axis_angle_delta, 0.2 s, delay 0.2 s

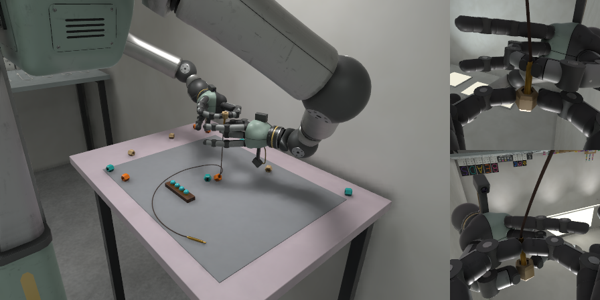R 435 -13 149, -33 94 -1, -94 -33 1, 0, tips 0 -12 129, 23 78 145, 0 5 130, -23 77 145. L 435 -24 179, -32 -95 -6, 95 -32 -5, 17, tips 0 20 128, 23 -81 144, 0 -15 130, -23 -78 145. Base. Camera -137 -668 487, 60 67 -43, 75 -66 2

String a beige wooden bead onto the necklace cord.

right position: 0.0 0.0 0.0; thumb: 0.0 0.5 -0.2; index: 0.0 0.0 0.0; middle: 0.0 -0.7 -0.4; ring: 0.0 0.0 0.0
left position: 0.1 0.1 0.1; gripper: 0.2; thumb: 0.0 -0.4 -0.2; index: 0.0 0.0 0.0; middle: 0.0 0.8 -0.3; ring: 0.0 0.0 0.0
base: 0.0 0.0 0.0
